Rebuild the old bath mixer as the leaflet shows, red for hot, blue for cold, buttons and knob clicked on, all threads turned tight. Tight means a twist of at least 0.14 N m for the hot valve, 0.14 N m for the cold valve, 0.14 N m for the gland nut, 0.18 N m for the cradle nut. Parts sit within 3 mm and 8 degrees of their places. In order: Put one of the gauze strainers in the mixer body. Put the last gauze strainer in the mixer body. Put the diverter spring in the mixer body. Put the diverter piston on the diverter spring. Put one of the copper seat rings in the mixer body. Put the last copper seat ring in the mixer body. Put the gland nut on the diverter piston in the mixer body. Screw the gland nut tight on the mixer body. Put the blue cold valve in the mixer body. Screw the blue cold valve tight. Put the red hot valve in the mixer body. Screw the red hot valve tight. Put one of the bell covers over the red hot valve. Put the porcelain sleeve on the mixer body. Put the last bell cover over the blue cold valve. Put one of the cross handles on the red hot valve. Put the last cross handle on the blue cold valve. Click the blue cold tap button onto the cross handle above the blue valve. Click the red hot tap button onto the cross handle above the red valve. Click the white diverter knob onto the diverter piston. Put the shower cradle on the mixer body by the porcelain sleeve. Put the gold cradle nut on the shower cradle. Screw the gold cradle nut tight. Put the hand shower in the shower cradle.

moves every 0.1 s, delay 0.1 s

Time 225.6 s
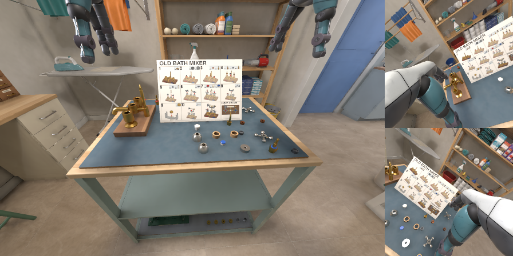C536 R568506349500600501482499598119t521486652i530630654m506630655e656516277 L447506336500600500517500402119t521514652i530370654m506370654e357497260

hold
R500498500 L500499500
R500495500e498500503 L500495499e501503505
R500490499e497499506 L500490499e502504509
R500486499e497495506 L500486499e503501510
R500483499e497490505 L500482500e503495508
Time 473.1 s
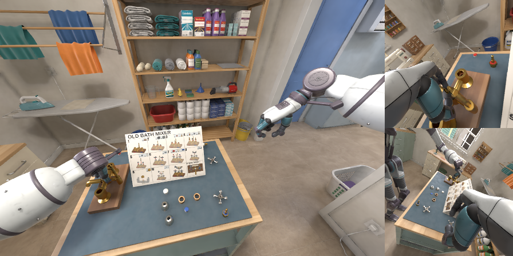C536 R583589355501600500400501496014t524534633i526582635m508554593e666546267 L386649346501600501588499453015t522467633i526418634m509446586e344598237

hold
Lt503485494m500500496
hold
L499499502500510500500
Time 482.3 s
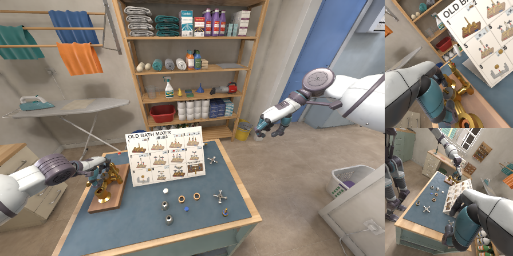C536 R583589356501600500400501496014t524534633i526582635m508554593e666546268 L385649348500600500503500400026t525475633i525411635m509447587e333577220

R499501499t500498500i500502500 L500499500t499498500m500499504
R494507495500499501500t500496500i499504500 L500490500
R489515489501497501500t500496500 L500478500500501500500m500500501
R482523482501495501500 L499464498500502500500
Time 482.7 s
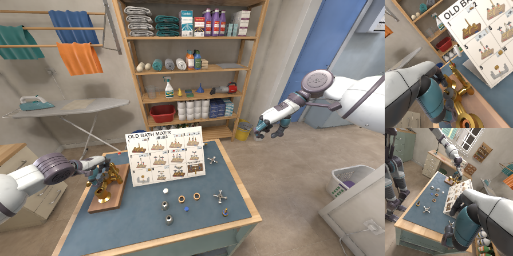C536 R581591355500600500400500495018t524532633i525585635m508554593e667546267 L385646348500600500503500400024t524473633i525411635m509446592e333577220

R476529477500493500500 L498455493500503500500
R471535473500492500500 L496450485499505500500
R469538472500492500500 L493449478499506499500
R468539471500491501500 L491451472499507499500
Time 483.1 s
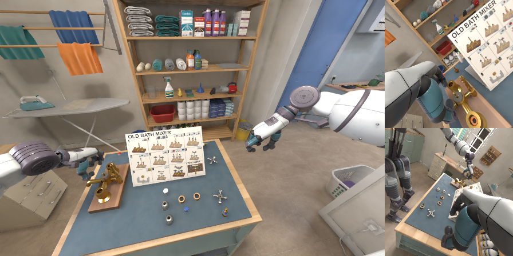C536 R571604345500600500401500485020t524530633i525586635m508554593e666548267 L384628344500600500498500400024t524472633i525411635m509446592e331568217

R468538470500491501500 L490451468500508499500
R469538470500491501500 L490452467500508499500
R469538470500491500500 L490452467499508499500
R469539471500491500500 L491456470499507499500
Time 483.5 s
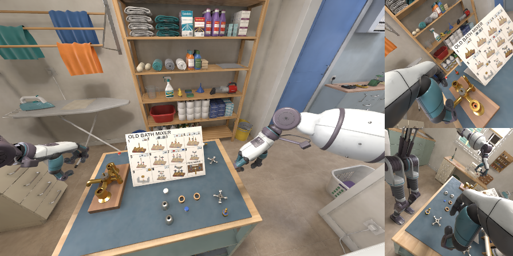C536 R558620334500600500404500473020t524530633i525586635m508554593e665551271 L380609332500600501487501401024t524472633i525411635m509446592e329551203

R468539471500492501500 L492460473499506499500
R468539471500492501500e490514520 L493468478499505499500
R469538472500492501500 L494475483499504500500e505483481
R473537475500492500500 L496485490499503500500
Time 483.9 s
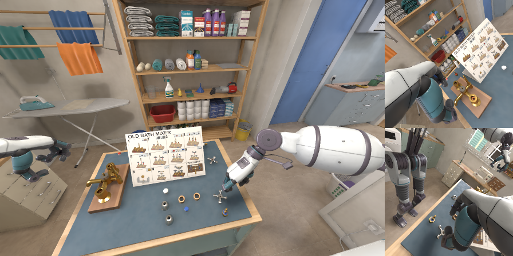C536 R547634324500600500407500463020t524530633i525586635m508554593e662557278 L377594322500600500480500402024t524472633i525411635m509446592e331536190

R477535480500493500500 L498491495500502499500
R485531486 L499497498
R492526493500498501500
R498518496
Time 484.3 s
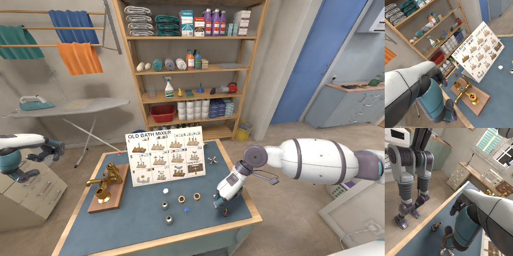C536 R537649314501600500411500455020t524530633i525586635m508554593e657564286 L377590318500600500477500403024t524472633i525411635m509446592e332533185

R499510499
R500504500
hold
hold
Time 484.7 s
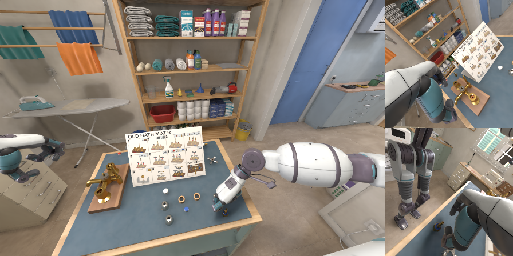C536 R536654314500600500411500454020t524530633i525586635m508554593e656567287 L376590319500600500477500403024t524472633i525411635m509446592e332533186

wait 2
R502507497
R504516495
R504529494
R502536496e496510504
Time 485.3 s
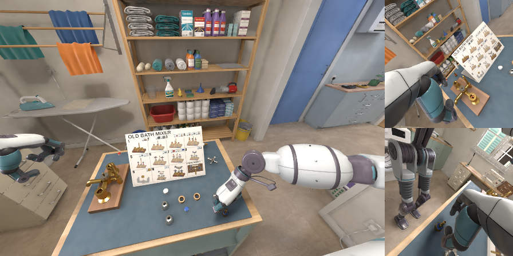C536 R537656313500600500411500454020t524530633i525586635m508554593e656567286 L376590319500600500477500403024t524472633i525411635m509446592e332533186

R501533498
R500523500501500500500t500501500i500498500
R499512500t500502500
R500507499t500501500i500499500
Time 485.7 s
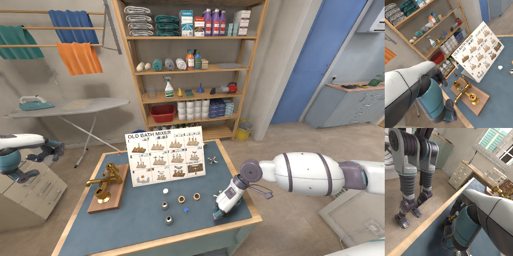C536 R538669312500600500411500454020t524530633i525586635m508554593e654571287 L377590318500600500477500403024t524472633i525411635m509446592e332533185

R500503500t500502500i500498500
Rt500501500i500500501
Ri500500501
Ri500499500
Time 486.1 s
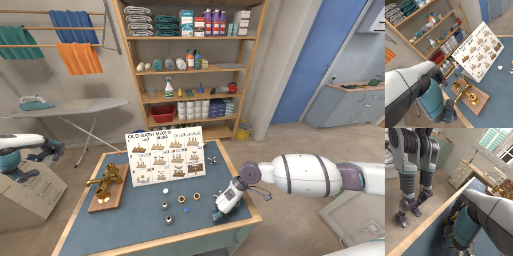C536 R538671312500600500411500454017t524532633i525584635m508554593e654572288 L376590318500600500477500403024t524472633i525411635m509446592e332533186

Rt500504500i501495499
Rt500507500i501491499
Rt500510500i501489500
Rt500498500i500501500
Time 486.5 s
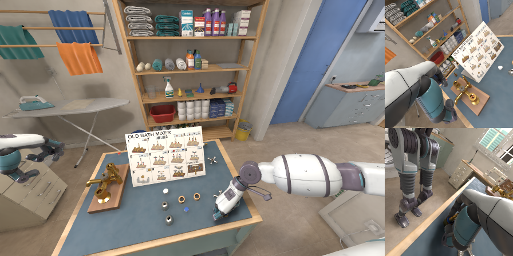C536 R538671312500600500411500454012t524535633i526580635m508554593e654572288 L377590318500600500477500403024t524472633i525411635m509446592e332533185

Rt500500498i500499498m500500498
Rt501504497i501496496m500499496
Rt501506497i501494497
R500500500t501507498i501493498m500500496
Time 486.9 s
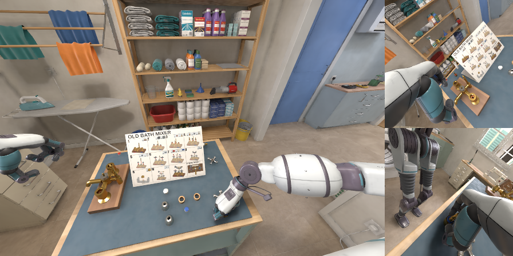C536 R538671312500600500411500454010t524536632i526579634m508554591e654572288 L377590318500600500477500403024t524472633i525411635m509446592e332533186

Rt500507498i501493498m500500496
Rm500500496
Rt500507498i501493497m500500496
Rt501508498i501492497m500500496
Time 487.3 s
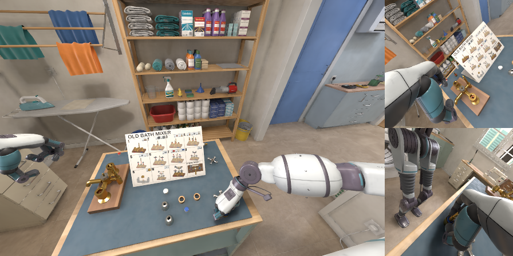C536 R538671312500600500411500454008t524537632i526578635m508554586e654572288 L377590318500600500477500403024t524472633i525411635m509446592e332533186

Rm500500496
R500498500 L497500504
R500494500m500501497 L493500512
R498486500 L487500524
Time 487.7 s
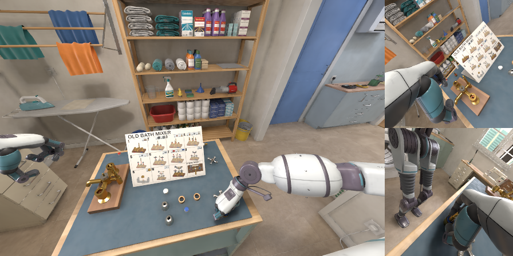C536 R538670312500600500411500454008t524538633i526578635m508554581e654572288 L376590319500600500477500403024t524472633i525411635m509446592e332533186

R494478501 L481500534
R482475503 L476501541
R467477504 L474501545
R455481505499499500500e475510534 L473501548
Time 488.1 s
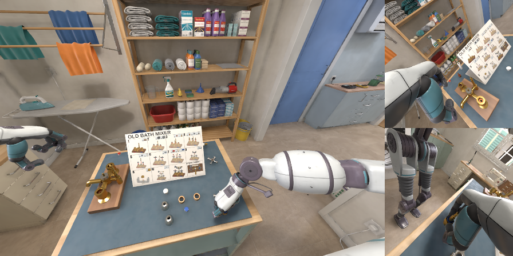C536 R535663312500600501411500454009t524538633i526578635m508555579e654570289 L369590331501600500477500403024t524472633i525411635m509446592e329543197

R447483506e467512540 L473501549
R445486506500499500500e463513541 L473501549
R444488506e460515540 L473501548
R445490505e458514539 L474502545
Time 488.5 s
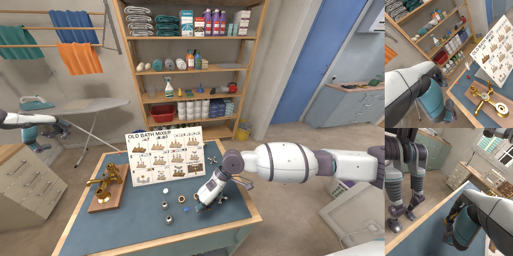C536 R515656315500600500412500453009t524538633i526578635m508555579e642575304 L359590351501600500477500403024t524472633i525411635m509446592e330559217

R444490505500499501500e455513537 L476500542
R444490505e453511535 L480499536
R444490505e452510532 L484500528
R445491505e451508530 L488501519
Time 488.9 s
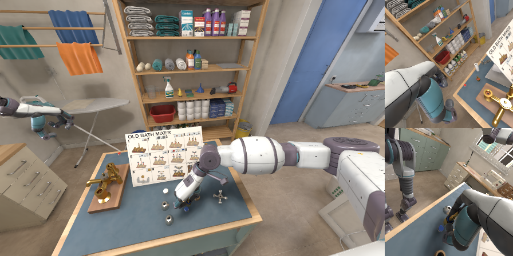C536 R492652317500600500412500452009t524538633i526578635m508555579e623581319 L349590368502600500477500403024t524472633i525411635m509446592e333567235

R445490505e449506528 L492499511
R444490505e448505525 L496499505
R444490505500499501500e447505523
R444490505e447503520
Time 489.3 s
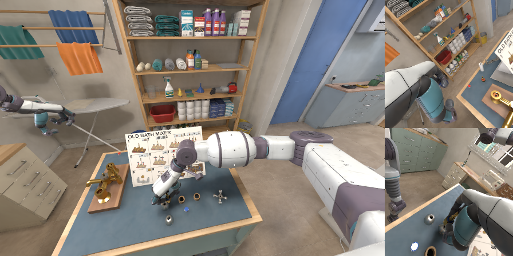C536 R470648320501600500412500452009t524538633i526578635m508555579e602583332 L346590374501600500477500403024t524472633i525411635m509446592e335569241

R445491505e446502518 L500501500
R444490506e446500515
R444491506e446500512
R444491506501499501500e446499510
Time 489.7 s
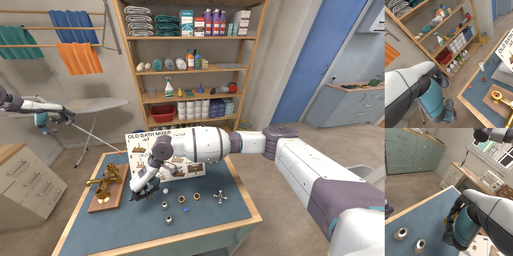C536 R447645322500600499413500451009t524538633i526578635m508555579e580584339 L346590374500600500477500403024t524472633i525411635m509446592e335568241

R445491506e446498507
R445490506e446497505
R445491506e446496502
R444492505e445497500
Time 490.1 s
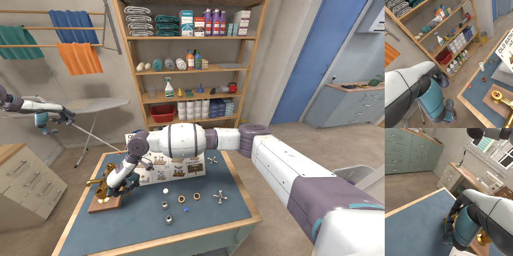C536 R424641325500600500413500450009t524538633i526578635m508555579e557583343 L346590374500600500477500403024t524472633i525411635m509446592e335568241

R444493506e445496497
R446494506501499501500
R451496506
R461502504
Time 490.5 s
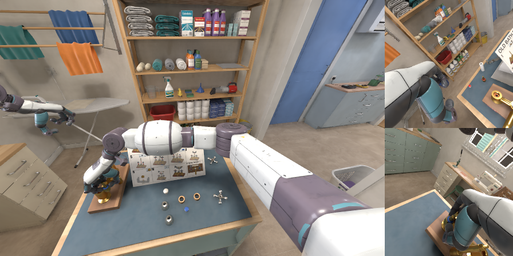C536 R402638327500600499414500450009t524538633i526578635m508555579e535582342 L346590374500600500477500403024t524472633i525411635m509446592e335568241

R474510503
R486513502
R496512501
R500507501
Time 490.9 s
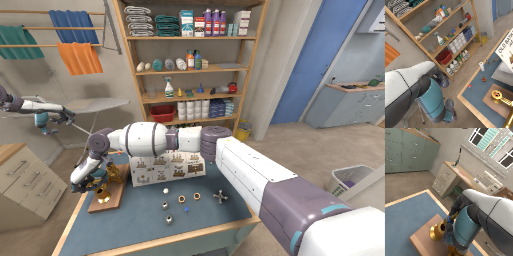C536 R389641328500600500414500449009t524538633i526578635m508555579e522584339 L346590374500600500477500403024t524472633i525411635m509446592e335568241

hold
hold
hold
hold
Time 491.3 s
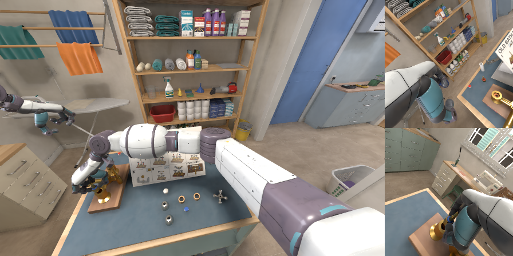C536 R389643329500600500414500449009t524538633i526578635m508555579e522585338 L346590374500600500477500403024t524472633i525411635m509446592e335568241

R501506502e500500500
R501511504e499502499
R501511504
R500506502
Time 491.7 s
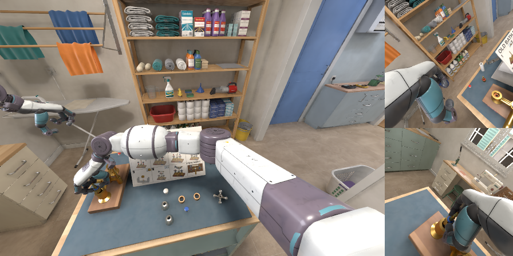C536 R389646330500600500414500449009t524538633i526578635m508555579e522585338 L346590374500600500477500403024t524472633i525411635m509446592e335568241

R500503500
R500503500
R500504499
R500503500
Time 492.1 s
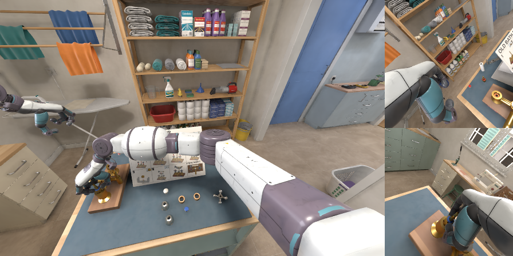C536 R389648330499600500414500449009t524538633i526578635m508555579e522586338 L346590374500600500477500403024t524472633i525411635m509446592e335568241

R500502500
hold
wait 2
R500501500t501510496i502488494m500501500
R500503500t501512496i502486493
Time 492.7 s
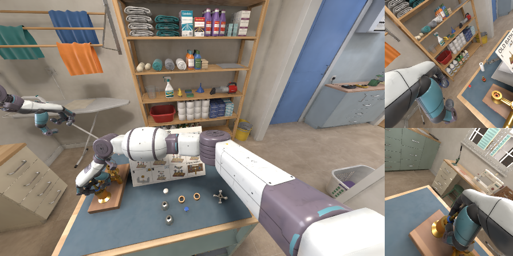C536 R389648330499600500414500449009t524538633i526578635m508555579e522587337 L346590374500600500477500403024t524472633i525411635m509446592e335568241

R500504500t501513495i503486493
R500503499500502500500
R501503500500514499500
R501503500500527499500m500500499
